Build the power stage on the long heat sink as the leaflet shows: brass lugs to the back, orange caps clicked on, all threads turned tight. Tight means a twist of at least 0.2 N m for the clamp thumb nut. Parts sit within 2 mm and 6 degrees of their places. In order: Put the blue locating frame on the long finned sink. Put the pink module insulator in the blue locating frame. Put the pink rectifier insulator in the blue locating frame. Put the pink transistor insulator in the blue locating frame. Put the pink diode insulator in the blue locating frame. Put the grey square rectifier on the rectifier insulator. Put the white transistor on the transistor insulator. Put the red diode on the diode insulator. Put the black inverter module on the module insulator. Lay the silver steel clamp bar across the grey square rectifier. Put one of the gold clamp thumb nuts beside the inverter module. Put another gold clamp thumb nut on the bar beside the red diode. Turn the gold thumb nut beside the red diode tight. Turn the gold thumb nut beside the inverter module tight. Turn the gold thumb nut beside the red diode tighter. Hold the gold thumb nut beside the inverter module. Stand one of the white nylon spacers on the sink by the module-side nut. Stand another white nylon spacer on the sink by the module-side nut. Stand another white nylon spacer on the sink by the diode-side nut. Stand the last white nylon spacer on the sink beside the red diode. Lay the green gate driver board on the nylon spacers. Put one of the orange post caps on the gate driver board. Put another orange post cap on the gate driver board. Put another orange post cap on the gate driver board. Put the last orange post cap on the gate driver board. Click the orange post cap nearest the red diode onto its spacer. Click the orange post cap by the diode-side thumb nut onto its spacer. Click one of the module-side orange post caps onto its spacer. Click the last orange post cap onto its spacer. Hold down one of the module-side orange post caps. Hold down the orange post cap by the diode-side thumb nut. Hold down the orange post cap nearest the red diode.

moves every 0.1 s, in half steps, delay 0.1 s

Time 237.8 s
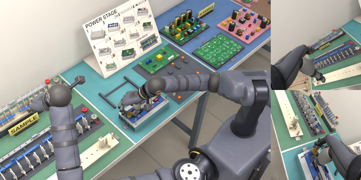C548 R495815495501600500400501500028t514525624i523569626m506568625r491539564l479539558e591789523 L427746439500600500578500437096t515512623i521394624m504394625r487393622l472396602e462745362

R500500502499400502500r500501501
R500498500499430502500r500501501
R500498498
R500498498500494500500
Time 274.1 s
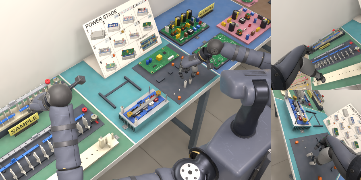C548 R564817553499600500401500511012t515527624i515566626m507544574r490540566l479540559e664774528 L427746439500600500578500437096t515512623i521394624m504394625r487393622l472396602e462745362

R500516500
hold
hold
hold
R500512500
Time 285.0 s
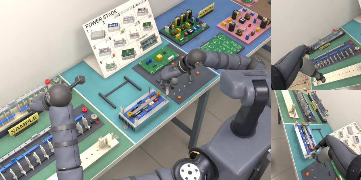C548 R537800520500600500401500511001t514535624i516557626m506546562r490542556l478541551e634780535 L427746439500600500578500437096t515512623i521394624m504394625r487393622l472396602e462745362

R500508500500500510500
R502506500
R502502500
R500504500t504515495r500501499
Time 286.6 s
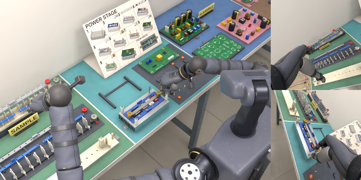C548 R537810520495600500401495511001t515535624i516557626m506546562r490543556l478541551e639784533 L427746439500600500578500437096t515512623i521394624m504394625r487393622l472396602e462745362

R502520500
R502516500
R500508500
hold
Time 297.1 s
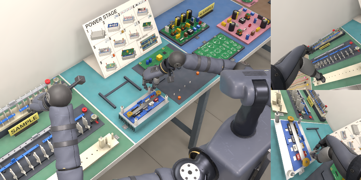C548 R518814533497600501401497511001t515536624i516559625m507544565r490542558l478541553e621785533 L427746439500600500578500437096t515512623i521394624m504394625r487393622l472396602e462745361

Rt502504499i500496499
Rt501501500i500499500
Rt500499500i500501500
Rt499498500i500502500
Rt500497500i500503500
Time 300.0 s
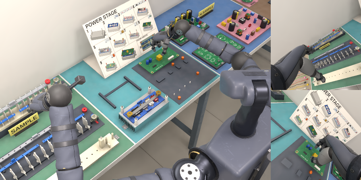C548 R531805591499600500422499562020t515522624i515572626m507543574r490541566l478539560e617773537 L427746439500600500578500437096t515512623i521394624m504394625r487393622l472396602e462745362

R510558551500520500500
R507558527502516500500
R502546510
R500532502
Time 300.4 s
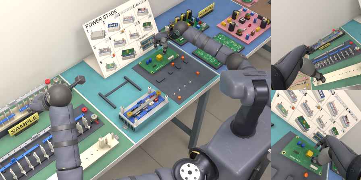C548 R533816601500600500431500572020t515522624i515572626m507543574r490541566l478539560e614777536 L427746439500600500578500437096t515512623i521394624m504394625r487393622l472396602e462745362

R498516500
R500506500
hold
hold
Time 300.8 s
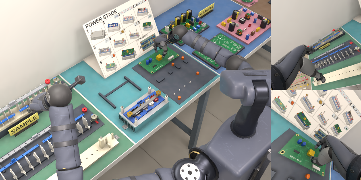C548 R533819601500600501431500572020t515522624i515572626m507543574r490541566l478539560e614778536 L427746439500600500578500437096t515512623i521394624m504394625r487393622l472396602e462745362

hold
R500512500
R498524500498502500500
R498528500
R498522500500502500500
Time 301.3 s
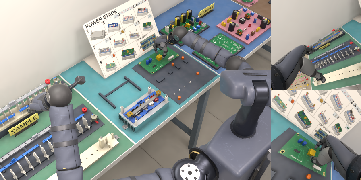C548 R533822601500600500431500572020t515522624i515572626m507543574r490541566l478539560e614779535 L427746439500600500578500437096t515512623i521394624m504394625r487393622l472396602e462745362

R500516502
R500510500
R500506500
hold
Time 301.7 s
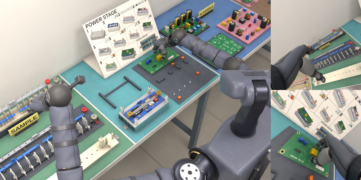C548 R533826601500600500432500573020t515522624i515572626m507543574r490541566l478539560e613780535 L427746439500600500578500437096t515512623i521394624m504394625r487393622l472396602e462745362

hold
hold
Rt500505500i500493500
hold
Rt499505500i500493500
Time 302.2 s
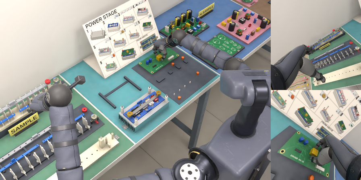C548 R533826601500600500432500573014t515526625i515567626m507543574r490541566l478539560e613780535 L427746439500600500578500437096t515512623i521394624m504394625r487393622l472396602e462745362

Rt500505500i501493500
Rt500504500i501493500
Rt500503499i500495498
Rt501511497i502488496m500500498r500500498l501500498
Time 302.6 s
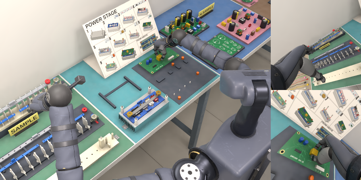C548 R533826601500600500432500573011t515527625i515563627m507543574r490541566l478539560e613780535 L427746439500600500578500437096t515512623i521394624m504394625r487393622l472396602e462745362

Rt502519494i503482493m500500497r500500497
R500492500t502521493i503480493l501501497
R500478500t502521493i503480492m500500497r500500497
R500458498m500500497r500500497l501500497
R499438494m500500497r500500497l500500498
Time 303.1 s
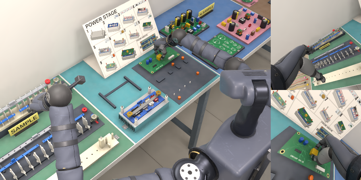C548 R533824601500600500432500573009t515529624i515562626m507544570r490541563l479540556e613779535 L427746440500600500578500437096t515512623i521394624m504394625r487393622l472396602e462745362

R496422484m500500497r500500497l500500498
R492412467m500500497r500500497l500500498e513466511
R486418444
R483438420m500500497r500501497l500501498
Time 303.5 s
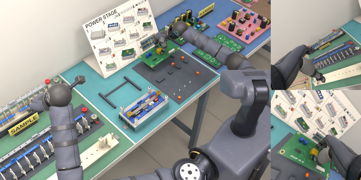C548 R531807596500600500432500573009t515529624i515562625m507544566r490540559l479540554e616773537 L427746440500600500578500437096t515512623i521394624m504394625r487393622l472396602e462745361

R477462405
R476482399
R475494395498500499500m499501498r500501499l500501499
R475498395
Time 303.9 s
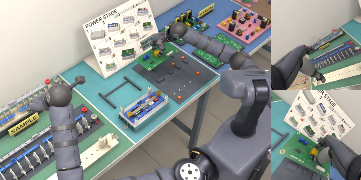C548 R527800576500600500432500573009t515529624i515562625m507544564r490541557l478541552e618775537 L427746439500600500578500437096t515512623i521394624m504394625r487393622l472396602e462745361

R472500394e487508497
R474500393r499501499
R472498394
R473498395
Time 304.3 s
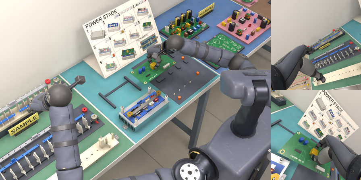C548 R521800553500600500432500573009t515529624i515562625m506545562r490542556l478542551e614777536 L427746439500600500578500437096t515512623i521394624m504394625r487393622l472396602e462745362

R475498395
R475498395
R476500399
R477500403
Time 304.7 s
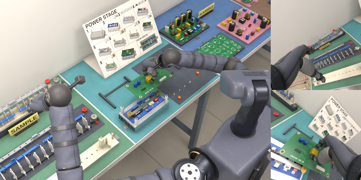C548 R515800531500600500432500573009t515529624i515562625m506545562r490542556l478542551e605780533 L427746439500600500578500437096t515512623i521394624m504394625r487393622l472396602e462745362

R479500414e455504484
R483500428e459500485
R488506449
R493514471
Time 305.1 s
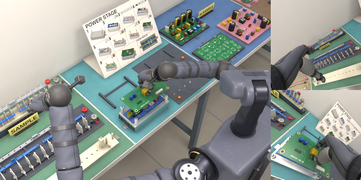C548 R511800514500600500432500573009t515529624i515562625m506545562r490542556l478542551e596781530 L427746439500600500578500437096t515512623i521394624m504394625r487393622l472396602e462745362

R497516488
hold
hold
hold
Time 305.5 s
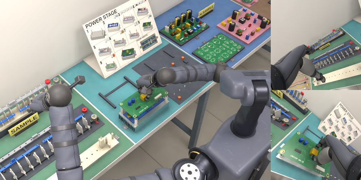C548 R511803512500600500432501573009t515529624i515562625m506545562r490542556l478542551e595782529 L427746439500600500578500437096t515512623i521394624m504394625r487393622l472396602e462745362

Rt501520494r500501500l501499502
hold
hold
Rl501499501
Rl501498501
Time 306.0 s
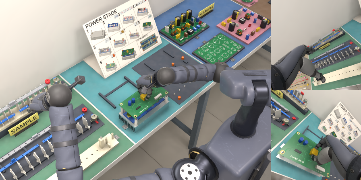C548 R511803512500600499432501573009t515529624i515562625m506545562r490543556l479540553e595782529 L427746439500600500578500437096t515512623i521394624m504394625r487393622l472396602e462745362

hold
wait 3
R503502497499500502500
R505506497
R506508499499500502500
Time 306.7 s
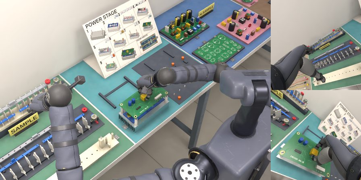C548 R511803511499600499432500573009t515529624i515562625m506545562r490543556l479539553e596783529 L427746439500600500578500437096t515512623i521394624m504394625r487393622l472396602e462745362

R504506501499500502500
hold
R500500500
R500500498
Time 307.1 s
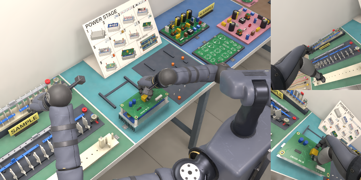C548 R511804511498600498432500573009t515529624i515562625m506545562r490543556l479539553e597783529 L427746439500600500578500437096t515512623i521394624m504394625r487393622l472396602e462745362

hold
hold
R500502500
R500506500
R502508500
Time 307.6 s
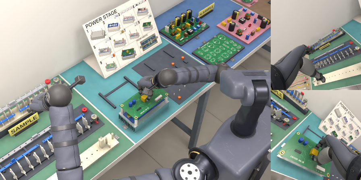C548 R511805511498600498432500573009t515529624i515562625m506545562r490543556l479539553e597784529 L427746439500600500578500437096t515512623i521394624m504394625r487393622l472396602e462745362

R502508500
R500506500
R500502500
hold
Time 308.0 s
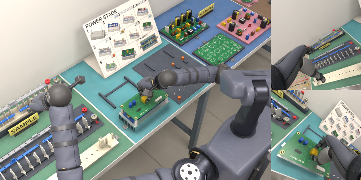C548 R511806511498600498432500573009t515529624i515562625m506545562r490543556l479539553e598785529 L427746439500600500578500437096t515512623i521394624m504394625r487393622l472396602e462745362

hold
hold
R500502500
R500506500
R500506500
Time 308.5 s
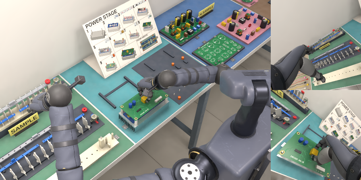C548 R511807511498600498432500573010t515529624i515562625m506545562r490543556l479539553e598785529 L427746439500600500578500437096t515512623i521394624m504394625r487393622l472396602e462745362

R500504500
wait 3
Rt501510498i502490497
Rt500499500i500499500
Rt500499500i500502500
R502500500t500498500i500503500
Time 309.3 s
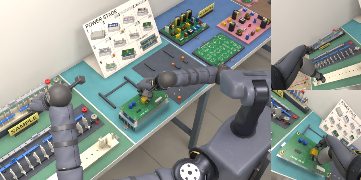C548 R511808511498600498432500573012t515527625i515563626m506545562r490543556l479539553e598785528 L427746439500600500578500437096t515512623i521394624m504394625r487393622l472396602e462745362

Rt500497500i500503500
Rt500494500i500507500m500500502r500499502l500500502
R500500500t500496500m500497504r500500503
Rt500498500m500498508r500498505l500501504
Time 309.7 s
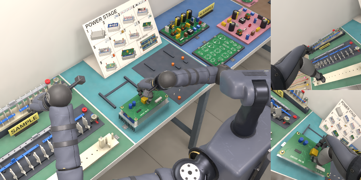C548 R511808511498600498432500573020t515522625i515570626m506544564r490542558l479539555e598785528 L427746439500600500578500437096t515512623i521394624m504394625r487393622l472396602e462745362

Rm500499509r500500504
Rr500500503l500501503
R500492500m500500502r500498504l500500502
R500480500m500501502r500498504
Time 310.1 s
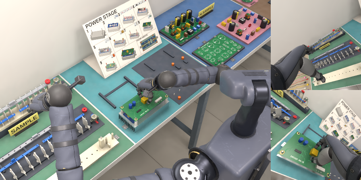C548 R511808511498600498432500573020t515522625i515572626m506543573r490542562l478540558e598785528 L427746439500600500578500437096t515512623i521394624m504394625r487393622l472396602e462745362

R509468504500496502500
R523460511500488502500
R544466522502480500500
R568482535501472498500
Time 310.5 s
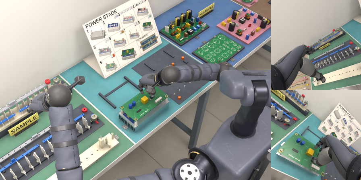C548 R516800513498600499426499567021t515522625i515572626m506543574r490540566l478539559e603782532 L427746439500600500578500437096t515512623i521394624m504394625r487393622l472396602e462745362

R585496543500470498500e616488530
R589500546500468500500
R589502544500468500500
R589508544500468500500
